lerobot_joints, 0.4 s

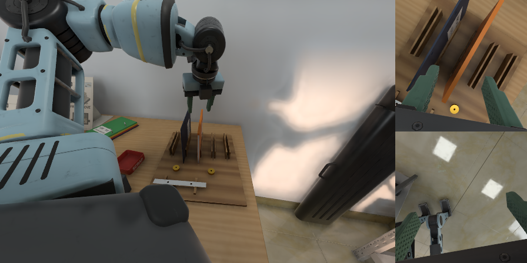R joints 10 127 32 104 123 -85 31, 471 -372 186, 0 0 -100, 0 -100 0, 110. L joints 25 129 24 113 -73 89 -77, 447 429 228, 14 36 -92, 93 -36 0, 56. Torso joints 287. Base. Head 56 33. Camera 200 74 408, 47 70 -54, 83 -56 0
{"right_j1.pos": 10.4, "right_j2.pos": 127.1, "right_j3.pos": 32.4, "right_j4.pos": 104.3, "right_j5.pos": 123.1, "right_j6.pos": -84.7, "right_j7.pos": 30.8, "right_grip.pos": 100, "left_j1.pos": 24.9, "left_j2.pos": 129.5, "left_j3.pos": 23.6, "left_j4.pos": 113.5, "left_j5.pos": -72.6, "left_j6.pos": 88.7, "left_j7.pos": -76.9, "left_grip.pos": 51, "t1.pos": 286.9, "forward.pos": 0.0, "left.pos": 0.0, "turn_left.pos": 0.0, "pan.pos": 56.0, "tilt.pos": 32.7}

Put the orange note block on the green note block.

{"right_j1.pos": 10.3, "right_j2.pos": 127.1, "right_j3.pos": 32.4, "right_j4.pos": 104.2, "right_j5.pos": 123.1, "right_j6.pos": -84.6, "right_j7.pos": 30.8, "right_grip.pos": 100, "left_j1.pos": 23.8, "left_j2.pos": 128.7, "left_j3.pos": 28.5, "left_j4.pos": 117.2, "left_j5.pos": -70.3, "left_j6.pos": 86.1, "left_j7.pos": -87.7, "left_grip.pos": 51, "t1.pos": 286.9, "forward.pos": -0.2, "left.pos": 0.1, "turn_left.pos": 0.0, "pan.pos": 55.9, "tilt.pos": 32.7}
